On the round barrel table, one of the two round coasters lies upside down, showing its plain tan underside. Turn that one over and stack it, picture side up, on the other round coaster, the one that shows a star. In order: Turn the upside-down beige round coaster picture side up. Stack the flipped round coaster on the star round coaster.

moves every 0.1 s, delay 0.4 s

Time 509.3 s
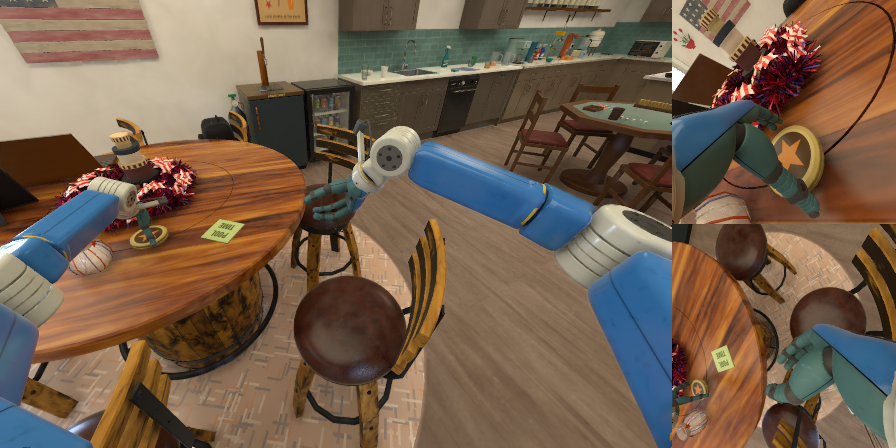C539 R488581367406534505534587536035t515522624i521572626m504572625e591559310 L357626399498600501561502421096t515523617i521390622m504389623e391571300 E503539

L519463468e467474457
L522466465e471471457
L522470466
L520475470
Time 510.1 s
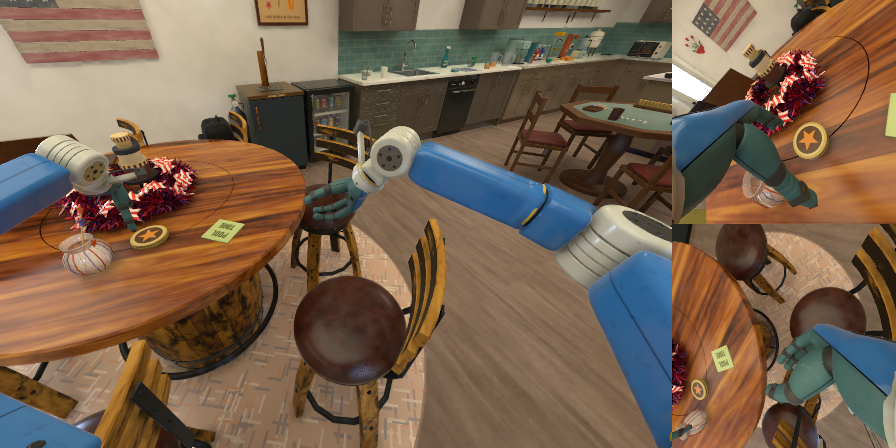C539 R488581368406534505534587536035t515522624i521572626m504572625e591559310 L368596380497600502561503421096t516517621i521393624m504390623e374556280 E503539

hold
hold
hold
hold
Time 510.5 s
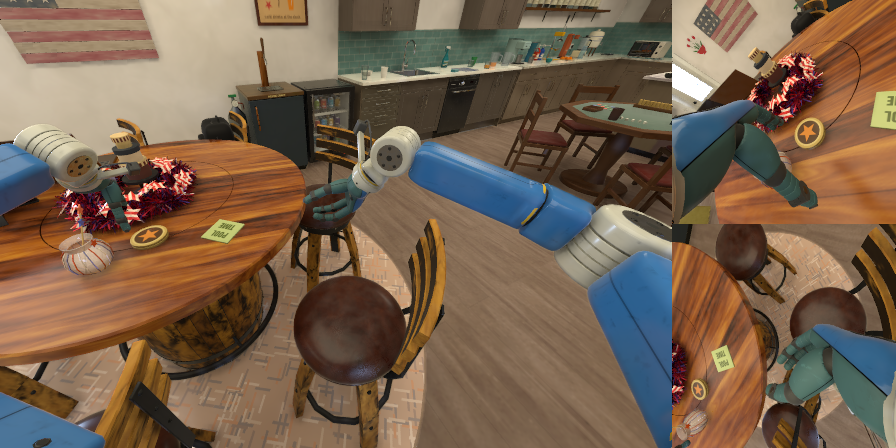C539 R488581368406534505534587536035t515522624i521572626m504572625e591559311 L372591373497600501561503421096t516517621i521393624m504390623e371550273 E503539

hold
hold
hold
hold
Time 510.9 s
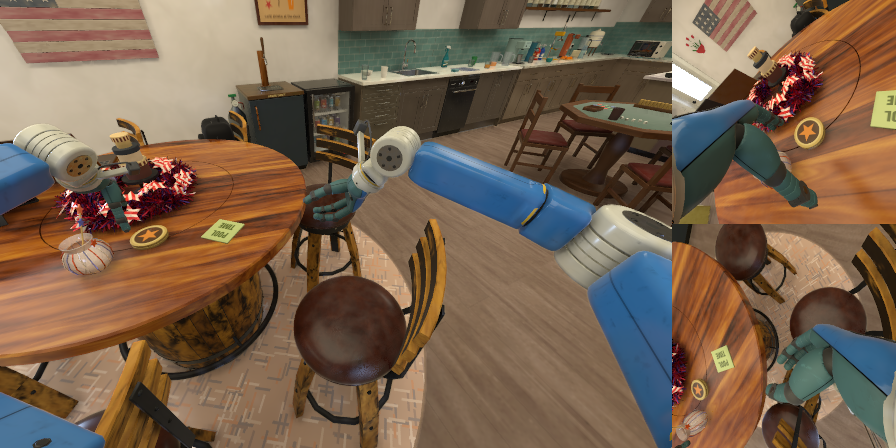C539 R488581368406534505534587536035t515522624i521572626m504572625e591559310 L371591373498600501561502421096t516517621i521393624m504390623e371550273 E503539

hold
hold
hold
hold
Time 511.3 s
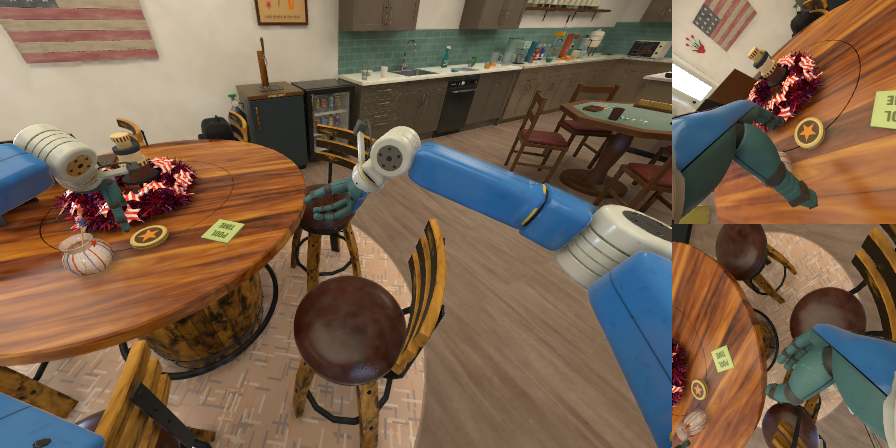C539 R488581368406534505534587536035t515522624i521572626m504572625e591559310 L371591373498600501561502421096t516517621i521393624m504390623e371550273 E503539

hold
hold
hold
hold
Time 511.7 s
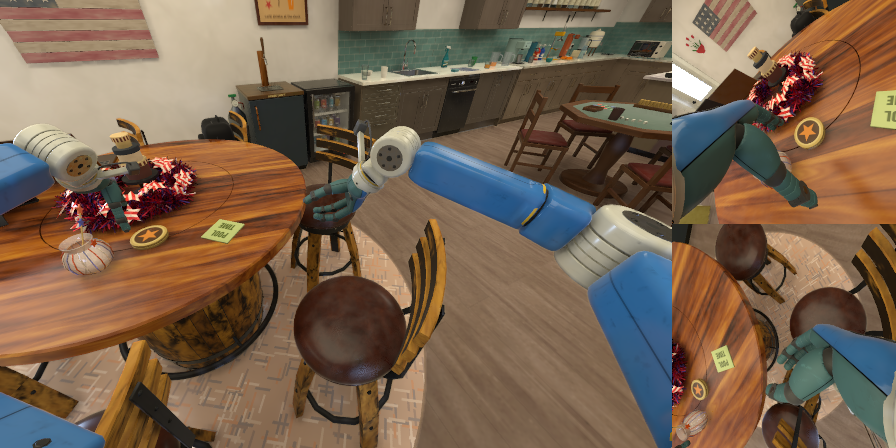C539 R488581368406534505534587536035t515522624i521572626m504572625e591559310 L371591373498600501561502421096t516517621i521393624m504390623e371550273 E503539

done
